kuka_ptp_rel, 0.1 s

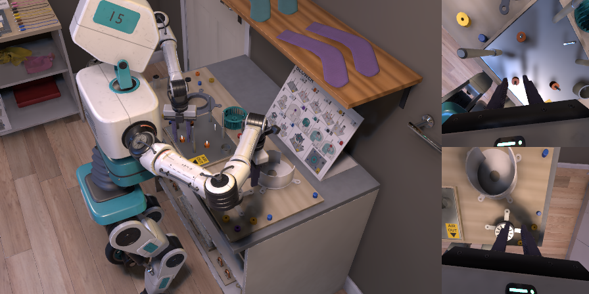R joints 117 72 -112 119 -81 89 -130, 380 -330 945, 0 0 -100, -8 -100 0, 31. L joints 105 24 -117 130 -92 65 -17, 292 83 840, 0 0 -100, 87 -49 0, 42. Torso joints 334. Base. Camera -227 -1247 2142, 34 64 -69, 89 -46 0

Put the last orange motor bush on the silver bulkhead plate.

R: PTP_REL {A1 0.04, A2 -0.01, A3 0.02, A4 -0.02, A5 0.04, A6 0.05, A7 0.00}
L: PTP_REL {A1 2.09, A2 0.54, A3 1.07, A4 0.42, A5 2.78, A6 0.55, A7 -0.96}
